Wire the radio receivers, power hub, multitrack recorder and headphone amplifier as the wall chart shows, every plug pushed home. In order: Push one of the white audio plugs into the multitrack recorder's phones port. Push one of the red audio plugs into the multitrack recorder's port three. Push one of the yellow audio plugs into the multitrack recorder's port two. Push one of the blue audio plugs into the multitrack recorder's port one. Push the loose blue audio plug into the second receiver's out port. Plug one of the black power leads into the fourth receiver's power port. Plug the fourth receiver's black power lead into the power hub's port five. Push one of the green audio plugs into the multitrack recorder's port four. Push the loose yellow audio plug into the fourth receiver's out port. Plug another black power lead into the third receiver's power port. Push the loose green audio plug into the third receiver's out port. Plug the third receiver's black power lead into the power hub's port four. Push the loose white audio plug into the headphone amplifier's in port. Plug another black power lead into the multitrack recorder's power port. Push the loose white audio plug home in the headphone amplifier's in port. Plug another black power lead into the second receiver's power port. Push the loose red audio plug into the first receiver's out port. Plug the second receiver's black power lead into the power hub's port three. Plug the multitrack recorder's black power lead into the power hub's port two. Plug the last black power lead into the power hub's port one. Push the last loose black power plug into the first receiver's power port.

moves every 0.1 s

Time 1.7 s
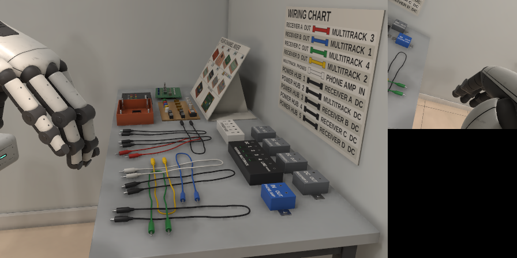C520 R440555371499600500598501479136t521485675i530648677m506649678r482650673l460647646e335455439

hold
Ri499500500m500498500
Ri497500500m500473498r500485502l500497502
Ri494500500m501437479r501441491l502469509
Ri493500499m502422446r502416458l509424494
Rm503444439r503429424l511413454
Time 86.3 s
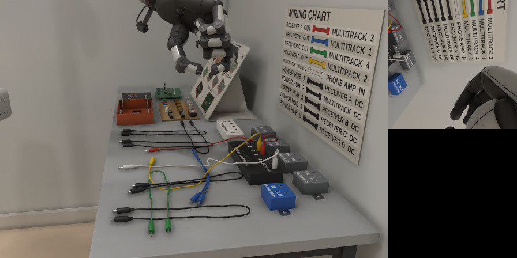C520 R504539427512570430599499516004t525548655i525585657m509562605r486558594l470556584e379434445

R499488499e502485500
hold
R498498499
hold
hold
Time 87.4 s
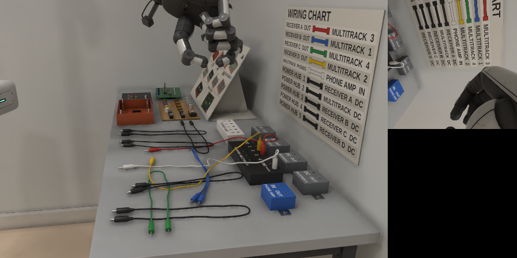C520 R506538432513571430599499516004t525548655i525585657m509562605r486558594l470556584e384430452

B517552500
B518555500
B518554501
B516549501
B513540500
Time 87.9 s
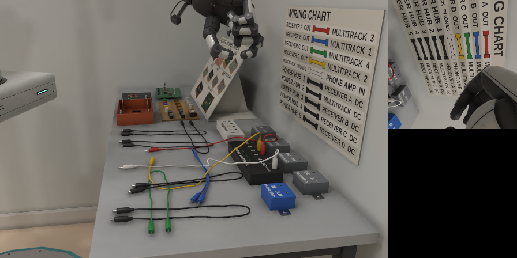C520 R524538462512570430599499517004t525548655i525585657m509562605r486558594l470556584e399430478

B510528500
B505515500
hold
hold
hold
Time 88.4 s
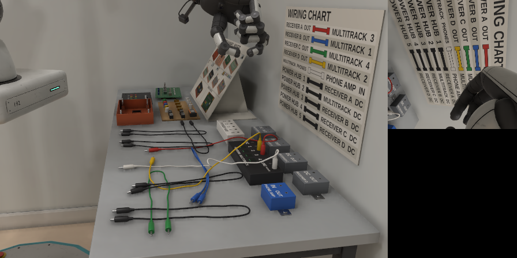C520 R527537468512570430599499516004t525548655i525585657m509562605r486558594l470556584e403430485

hold
hold
hold
R498499499t500499500i500501500
R498501497501503499500t499494500i499506500
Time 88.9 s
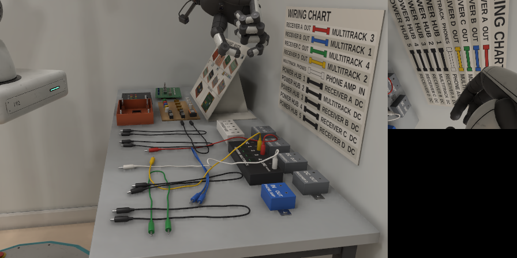C520 R527538468512570430599499516005t525548655i525586657m509562605r486558594l470556584e403430485

R497505495503507497500t499488501i499511500
R495509492506513495500t499484502i498515501
R494513490508518493500t496483511i497517511
R494514489510521491500t497485517i498513519
R493515488510524490500t501487518i498513518
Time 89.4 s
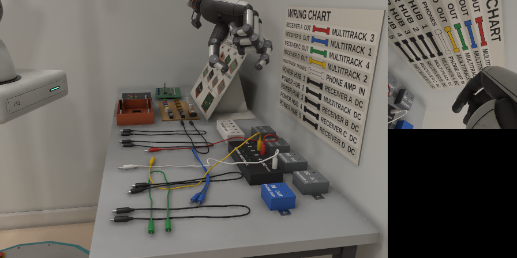C520 R525544464502578438599488488037t521527666i522608669m509562606r486558594l470556584e408433486

R492514487510525490500t502492511
R493514488510525490500t500497504
R493512488509525489500t499500501
R493513489508526489500t499499500
R493512489507526489500t500499500
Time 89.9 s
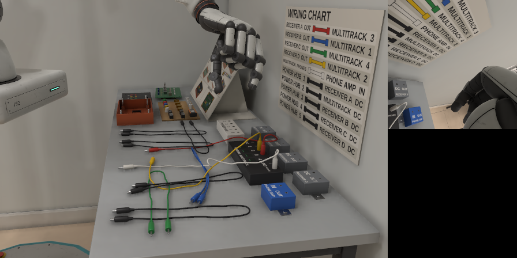C520 R521553459493589455577476441048t522519677i521615678m509562606r486558594l470556584e415438487

R493512490507525489500
R493512490506525489500
R493512490506525489500
R493511490505525489500
R492511490505526489500
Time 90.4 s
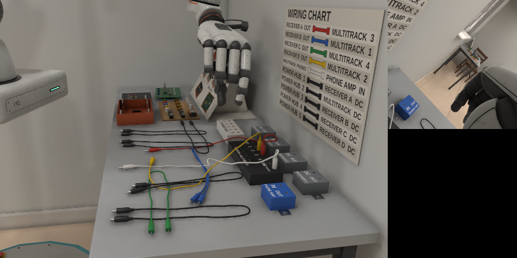C520 R517561454496596471528473408049t522519676i521615678m509562606r486558594l470556584e423444487

R492512491504526489500
R493512491504526490500
R493512491503526490500
R492512491503527490500
R492512492502526490500
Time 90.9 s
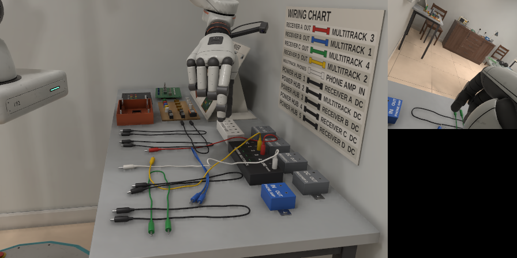C520 R514568450504597477474479406049t522518676i521615678m509562606r486558594l470556584e430452486

R493512491501526490500
R493513492501527491500
R493513492501527492500
R493513492500527492500
R493513492499527492500
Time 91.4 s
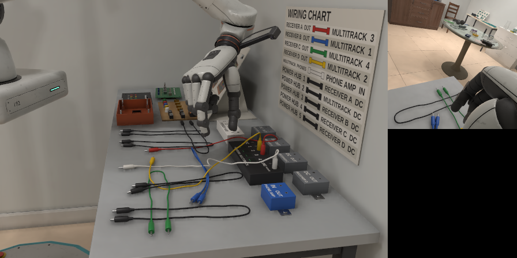C520 R511575446508596473427487433049t522518676i521615678m509562606r486558594l470556584e438462483

R493514492499527493500
R493515491499527493500
R493515491498528494500
R493515491498528495500
R494517491497528496500
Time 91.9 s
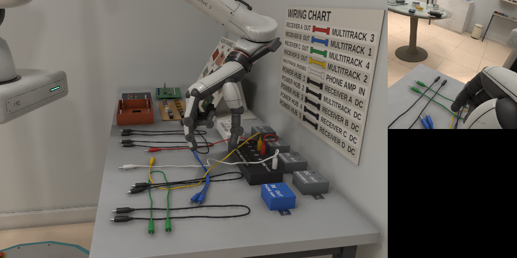C520 R507584441502594465402495481049t522518676i521615678m509562606r486558594l470556584e445476476

R494518490497528496500
R495520488497528497500
R495520488497527498500
R495521488497522499500
R496519488498516499500
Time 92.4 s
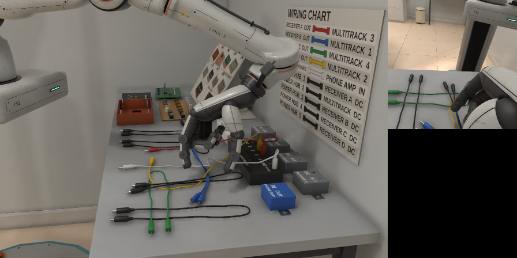C520 R504593436488591461404498527049t522518676i521615678m509562606r486558594l470556584e450498467

R497514491499508499500
R498508494
R499502497
hold
hold
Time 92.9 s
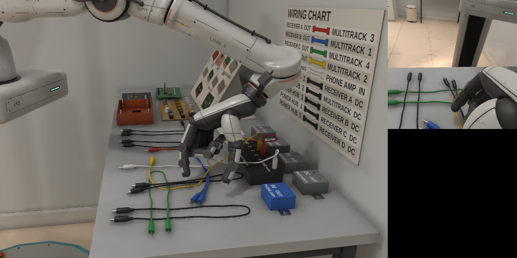C520 R504598433485591461406499534049t522518676i521615678m509562606r486558594l470556584e450503465

R499500500500500500500
hold
hold
R496497498501500501500
R491496497502500502500
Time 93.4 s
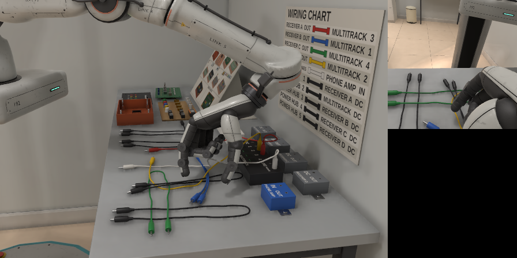C520 R503598433484591462406498534049t522518676i521615678m509562606r486558594l470556584e450504464

R483498494505500504500
R475500492507500507500
R472501491508500508500
R474502492508500508500
R481501495505501506500
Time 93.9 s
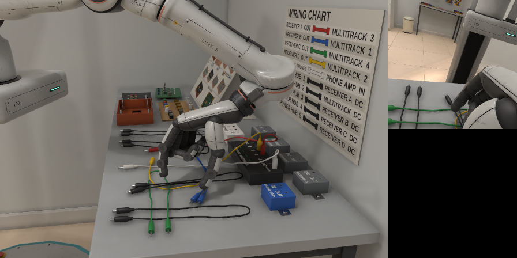C520 R490598430474593474407483532049t522518676i521615678m509562606r486558594l470556584e449498459

R488502497502501504500
R494504499
R497507500
R498508500
R498507500
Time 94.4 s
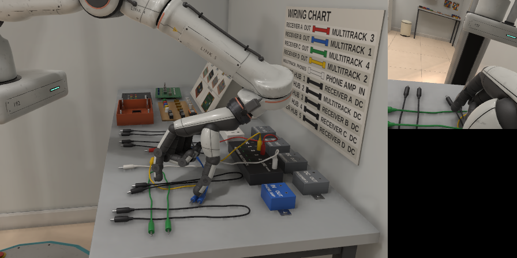C520 R488602430471592475408480533049t522518676i521615678m509562606r486558594l470556584e449501458

R497505501
R495503501
R493504502t499500500
R492506502
R488506503
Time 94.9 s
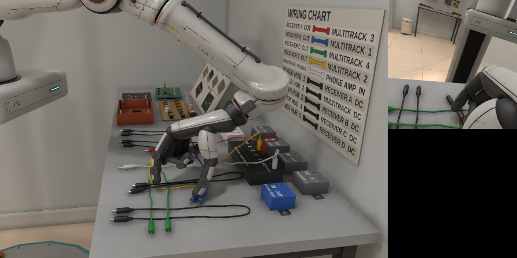C520 R487603430473592473407482532052t524515676i521615678m509562606r486558594l470556584e449499459

R483506504t497503501
R481505505
R481504505t495505501
R488496503t497502500
R494488501t499502499i500497497
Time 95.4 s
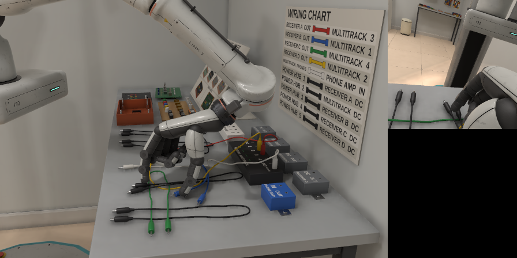C520 R480602432472592474407481532048t520519677i521615678m509562606r486558594l470556584e448491459

R499486500501500501500t502504494i501491487
R500489500t502509487i502488479
R505492501499500500500t502509482i502490483
R511493501498500499500t500503491i502490491
R516496502497500497500t501503490i502490498
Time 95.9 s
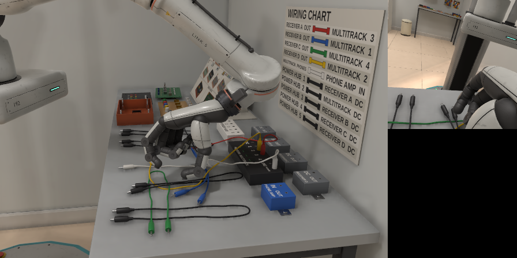C520 R484598433473592473407482532029t522529661i524597657m509562606r486558594l470556584e448489460

R520500501496500496500t501508494i501489499
R520503502496500495500t502512495
R521504502495499495500t501510498i500495500
R521504502495499495500i501496500
R520504502496499494500t500506499
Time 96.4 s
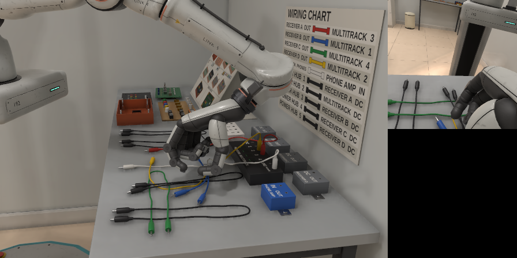C520 R496600433480592465406492533011t524542655i525587657m509562606r486558594l470556584e450498463

R519504502496499495500t500499499i501497499r500500499
R517503501497499496500t501509496i502488495m500500497r500500496l500500498
R512503500498500497500t500502500i499499500m499500500r500499500l500500501
R507501500t500504501l500500501
R503501500t500503500i499501500m500500501r500500501l500500501
